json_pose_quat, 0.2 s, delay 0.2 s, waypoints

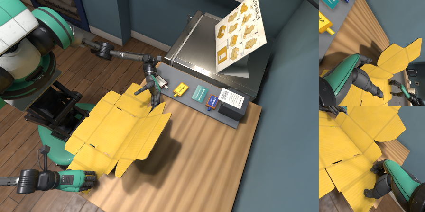R 523 -239 869, -6 19 -98, 90 44 3, 62, tips 15 8 124, 21 86 126, 4 85 125, -12 86 122, -28 88 109. L 593 159 940, -5 -100 -2, -86 3 50, 96, tips 15 12 123, 21 -104 125, 4 -106 125, -13 -107 122, -28 -104 102. Base. Camera 815 -237 1724, -17 45 -87, 88 46 6
{"right": {"position": [0.523, -0.239, 0.869], "rotation": [0.075, -0.524, -0.846, -0.066], "gripper": 0.062, "thumb": [0.015, 0.008, 0.124], "index": [0.021, 0.086, 0.126], "middle": [0.004, 0.085, 0.125], "ring": [-0.012, 0.086, 0.122], "little": [-0.028, 0.088, 0.109]}, "left": {"position": [0.593, 0.159, 0.940], "rotation": [0.614, 0.611, -0.371, 0.335], "gripper": 0.096, "thumb": [0.015, 0.012, 0.123], "index": [0.021, -0.104, 0.125], "middle": [0.004, -0.106, 0.125], "ring": [-0.013, -0.107, 0.122], "little": [-0.028, -0.104, 0.102]}, "base": [0.000, 0.000, 0.000]}

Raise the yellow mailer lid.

{"right": {"position": [0.523, -0.237, 0.856], "rotation": [0.074, -0.529, -0.843, -0.064], "gripper": 0.061, "thumb": [0.021, 0.013, 0.124], "index": [0.021, 0.085, 0.126], "middle": [0.002, 0.091, 0.126], "ring": [-0.012, 0.087, 0.122], "little": [-0.027, 0.089, 0.109]}, "left": {"position": [0.595, 0.159, 0.938], "rotation": [0.614, 0.612, -0.370, 0.334], "index": [0.021, -0.106, 0.124]}}
